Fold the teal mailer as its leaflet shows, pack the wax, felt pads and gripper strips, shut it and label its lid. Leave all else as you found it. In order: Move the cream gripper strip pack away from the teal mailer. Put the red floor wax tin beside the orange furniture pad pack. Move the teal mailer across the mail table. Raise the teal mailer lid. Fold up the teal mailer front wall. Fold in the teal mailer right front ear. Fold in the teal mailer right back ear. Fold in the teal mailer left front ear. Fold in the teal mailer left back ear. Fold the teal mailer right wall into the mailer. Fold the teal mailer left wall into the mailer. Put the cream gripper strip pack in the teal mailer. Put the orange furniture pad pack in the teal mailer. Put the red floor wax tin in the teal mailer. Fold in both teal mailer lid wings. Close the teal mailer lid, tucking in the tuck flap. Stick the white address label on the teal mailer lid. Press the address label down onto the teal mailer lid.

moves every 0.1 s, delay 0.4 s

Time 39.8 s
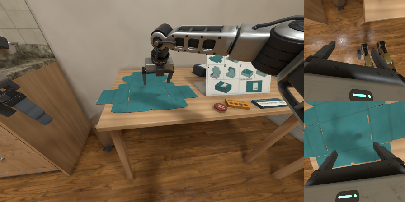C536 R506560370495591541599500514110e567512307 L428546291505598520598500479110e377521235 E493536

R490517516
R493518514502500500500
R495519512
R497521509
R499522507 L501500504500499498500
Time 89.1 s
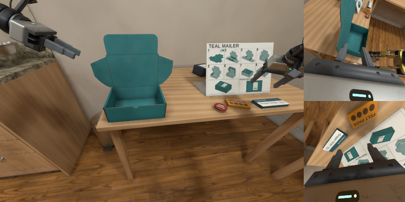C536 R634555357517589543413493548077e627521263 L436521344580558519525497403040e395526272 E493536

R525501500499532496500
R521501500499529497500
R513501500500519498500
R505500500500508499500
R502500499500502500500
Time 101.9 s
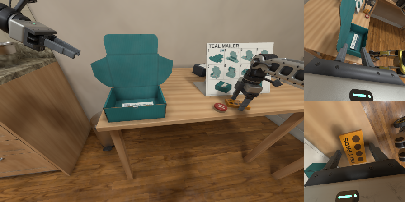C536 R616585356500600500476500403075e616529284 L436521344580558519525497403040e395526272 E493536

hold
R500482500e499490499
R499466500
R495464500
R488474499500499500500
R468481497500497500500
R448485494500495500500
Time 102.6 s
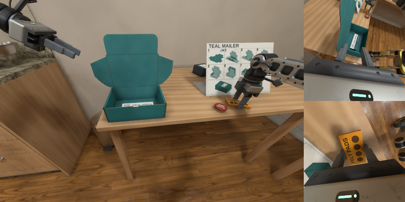C536 R616580356500600500476500403055e615526284 L436521344580558519525497403040e395526272 E493536

R441487493499495500500
R443487494499496500500
R445488494500496500500
R446489494500495500500e487489510
R446489494500495500500
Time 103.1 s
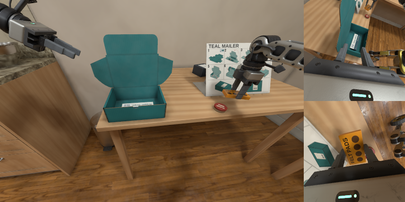C536 R599568355500600500481500402055e614522285 L436521344580558519525497403040e395526272 E493536

R446490494500496501500
R446491493500496501500
R446492493500496500500
R445493493500495500500
R446495493500495501500
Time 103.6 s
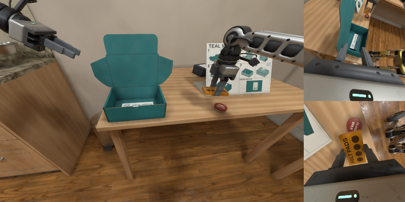C536 R570562351501600500490500401055e606517291 L436521344580558519525497403040e395526272 E493536

R446496493500495501500e470491515
R446497494500496500500e465490515
R446498495500496500500
R445499495500495501500
R445500495500495500500
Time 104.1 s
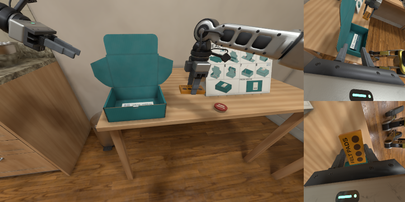C536 R541558347500600500498500400055e592513299 L436521344580558519525497403040e395526272 E493536

R445500495500495500500
R447501495500495500500
R453501496500495501500
R469501498
R486500500
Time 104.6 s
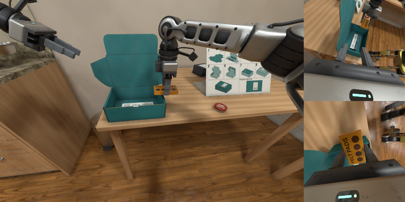C536 R511557343501600500507500400055e569511306 L436521344580558519525497403040e395526272 E493536

R497500500
hold
hold
hold
R499514509
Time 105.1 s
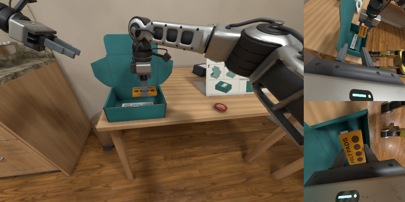C536 R494558342500600500512500401055e557512307 L436521344580558519525497403040e395526272 E493536

R498529517
R499539516
R499538509
R500533504
R500526501
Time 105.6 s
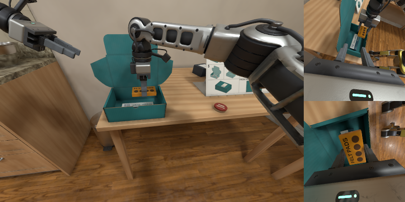C536 R494562344500600500512500401055e555515308 L436521344580558519525497403040e395526272 E493536

R500516500
R500508500500499500515
hold
R500501500
hold
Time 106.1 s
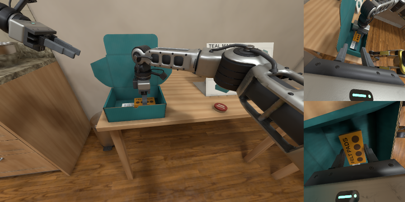C536 R494578348500600500512500401055e555522309 L436521344580558519525497403040e395526272 E493536

R500496500
R500478499
R500458497e499476495
R501449488
R507453481500501500503
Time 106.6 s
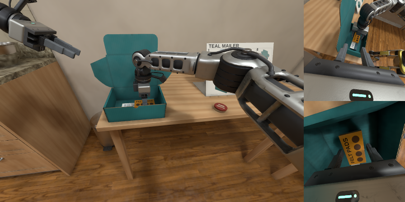C536 R494580348500600500513500401070e555523310 L436521344580558519525497403040e395526272 E493536

R528471487500505502500
R550488497500508504500
R561498503500510505500
R562499503501510505504
R561499502501510505500
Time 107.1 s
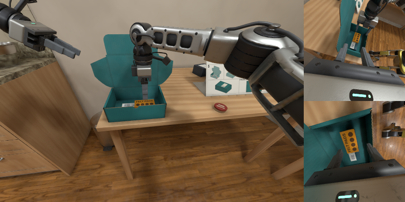C536 R499558342499600501510501401073e562511307 L436521344580557519525497403040e395526272 E493536

R561498503500510505500
R561498503500510504500e546506475
R561498503500510504505e542506473
R561498503500510505500e538508472
R561499503501509505500
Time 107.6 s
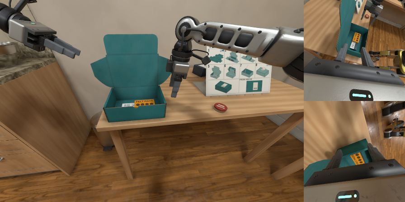C536 R531557344489599503491502400077e594515299 L436521344580557519525497403040e395526272 E493536

R561499503501510504500
R561498504500510504504
R559498504500509504500
R553499503501508504500
R534499501501506503500
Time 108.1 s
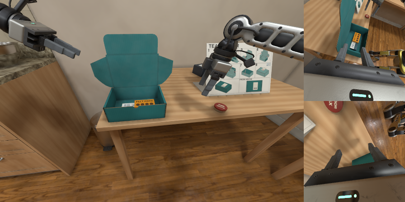C536 R564556346481598507473502404082e614519284 L436521344580557519525497403040e395526272 E493536

R515499500500503501500
R503499501
R501500501
hold
hold
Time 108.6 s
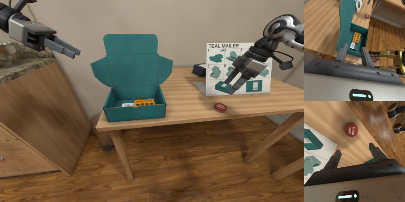C536 R586555347476596510461500408086e621523276 L436521344580558519525497403040e395526272 E493536

R506521498
R513541497
R512549497
R504545499e505509493
R497540502
R493534503
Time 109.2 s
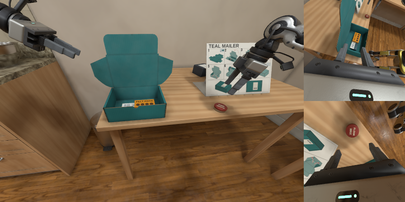C536 R588558348476597510461500408086e622524275 L436521344580557519525497403040e395526272 E493536

R494522503
R497510501
R499503501
hold
hold
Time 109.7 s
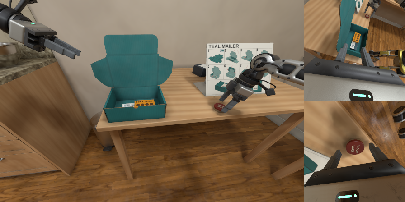C536 R589582347476597510461500408086e624530273 L436521344580558519525497403040e395526272 E493536

R500499500500500500469
hold
hold
hold
hold
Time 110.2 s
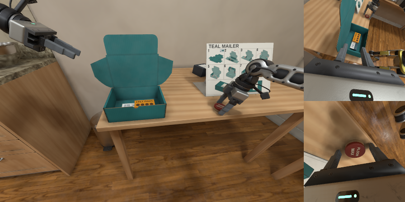C536 R588585348476597510461500408086e623531274 L436521344580558519525497403040e395526272 E493536

R500500500500500500497
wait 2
R500480500
R497462499500499500500
R483461499500496500500
R468471499500492500500
R453477497500489500500
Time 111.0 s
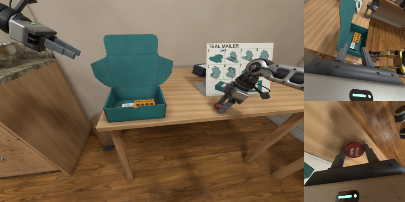C536 R588582348476597510461500408057e623530273 L436521344580558519525497403040e395526272 E493536

R443479494500488500500e484486520
R439482492500489500500
R439483492500490500500
R438486492500491500500
R437489493500492500500
